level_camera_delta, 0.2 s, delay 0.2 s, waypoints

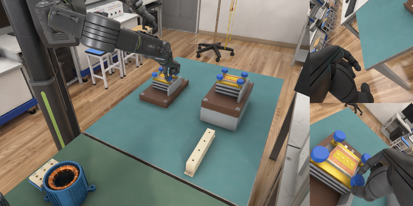R 49 506 902, -1 100 1, 56 0 83, 9, tips 12 25 104, 16 56 106, 6 37 59, -8 34 54, -18 32 49. L -46 436 1365, 0 100 0, -96 0 28, 16, tips 14 -20 90, 14 -59 92, 5 -36 62, -8 -34 55, -18 -33 50. Base. Camera 617, -2 58 81, 100 3 0

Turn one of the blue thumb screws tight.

R500499500500502499507t494496500i503504500m500500500r500500499l500500500 L500500500500500500499t500500500i501502500m500500500r500500500l500500499 B500500500
